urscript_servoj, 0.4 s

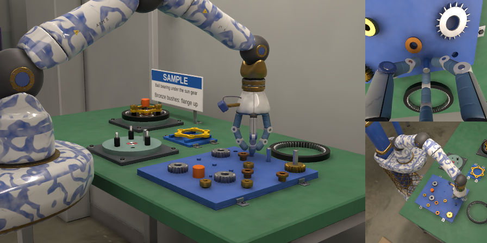R joints 8 54 -9 69 9 58 -63, 631 -129 864, 0 0 -100, 71 71 0, 23, tips 0 -20 146, 17 10 147, -17 10 146. Torso joints 525. Base. Camera -350 -1003 1223, 63 74 -22, 76 -65 0
servoj([0.1337, 0.9352, -0.1603, 1.2064, 0.1537, 1.0088, -1.0962])
rq_move(213)
set_thumb([0.000, -0.020, 0.146])
set_index([0.017, 0.010, 0.147])
set_middle([-0.017, 0.010, 0.146])
set_torso([0.525])
set_base([0.000, 0.000, 0.0000])

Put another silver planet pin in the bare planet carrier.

servoj([0.1344, 0.9353, -0.1581, 1.2067, 0.1514, 1.0077, -1.0948])
rq_move(229)
set_thumb([0.000, -0.016, 0.146])
set_index([0.013, 0.007, 0.147])
set_middle([-0.013, 0.008, 0.146])
set_base([0.000, 0.000, -0.0001])
